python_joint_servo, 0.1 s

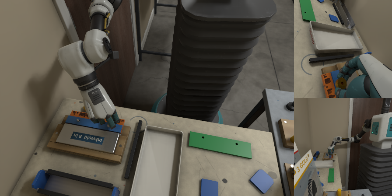R joints -2 49 103 65 -63 -29, 424 -388 70, 0 0 -100, 81 58 0, 18, tips 15 29 124, 24 62 125, 7 63 125, -10 42 56, -22 42 51. Torso joints 446. Base. Camera 709 -241 610, -57 -5 -82, -6 100 -2
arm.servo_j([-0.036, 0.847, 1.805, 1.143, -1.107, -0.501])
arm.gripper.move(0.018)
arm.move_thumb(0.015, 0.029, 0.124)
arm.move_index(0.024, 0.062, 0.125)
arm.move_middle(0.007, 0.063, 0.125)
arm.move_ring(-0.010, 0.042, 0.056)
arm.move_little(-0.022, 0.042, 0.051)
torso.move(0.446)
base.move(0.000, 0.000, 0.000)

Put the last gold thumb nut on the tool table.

arm.servo_j([-0.072, 0.893, 1.845, 1.332, -1.185, -0.781])
arm.gripper.move(0.003)
arm.move_thumb(0.016, 0.046, 0.119)
arm.move_index(0.023, 0.054, 0.122)
arm.move_middle(0.006, 0.054, 0.121)
arm.move_ring(-0.010, 0.043, 0.056)
arm.move_little(-0.021, 0.042, 0.050)
